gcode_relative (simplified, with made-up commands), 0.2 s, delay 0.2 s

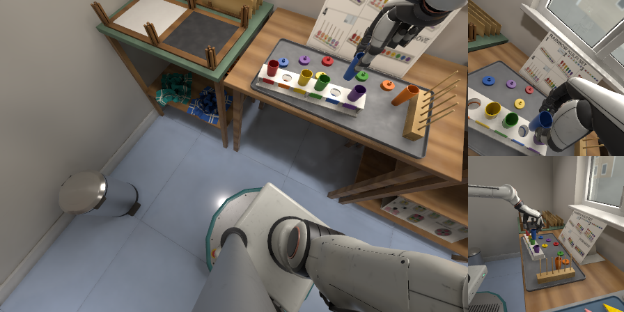R 571 182 186, 0 -1 -100, 97 23 0, 30, tips 22 40 176, 34 92 178, 8 91 178, -14 61 79, -31 60 72. Base. Camera -16 192 550, 28 23 -93, 63 -78 0

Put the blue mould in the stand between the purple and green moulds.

G91 G1 X-0.4 Y-0.1 Z-14.4 A0.0 B0.0 C1.0 S15.2
